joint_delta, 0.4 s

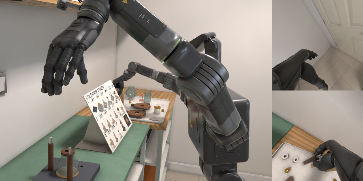R joints 99 83 -79 43 92 -61 -18, 431 -791 131, 3 -2 -100, 91 -42 4, 15, tips 15 31 125, 24 61 126, 6 61 125, -10 40 66, -22 39 59. L joints 150 40 -111 51 75 -108 54, 519 480 467, 0 0 -100, -47 -88 0, 96, tips 15 12 123, 21 -106 124, 4 -106 125, -13 -107 122, -28 -104 102. Torso joints 202. Base. Camera 404 1067 597, -5 -97 -23, -100 4 6

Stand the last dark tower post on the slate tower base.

R500501500504499500503485t501508497i499495498m500496498r500500499l500500500 B500500500
